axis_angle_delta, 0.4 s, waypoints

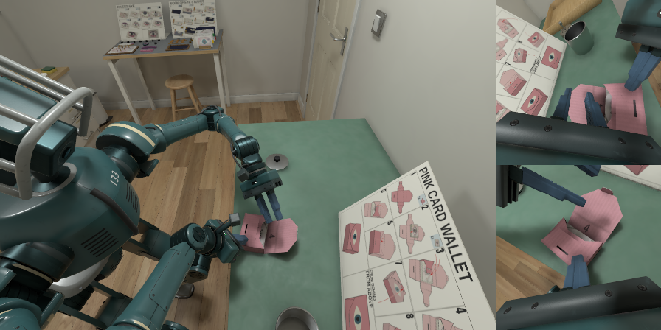R 422 75 48, 41 50 -76, 77 -63 0, 0. L 502 125 112, 48 -65 -59, -77 0 -63, 26. Base. Camera 545 -242 680, -19 69 -70, 97 22 -6

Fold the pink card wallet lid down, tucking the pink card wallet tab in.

right position: 0.0 -0.1 -0.6; rotation: -0.69 0.72 -0.07 0.7
left position: 1.9 3.1 -0.6; rotation: -0.01 1.00 0.04 11.7
base: 0.0 0.0 0.0
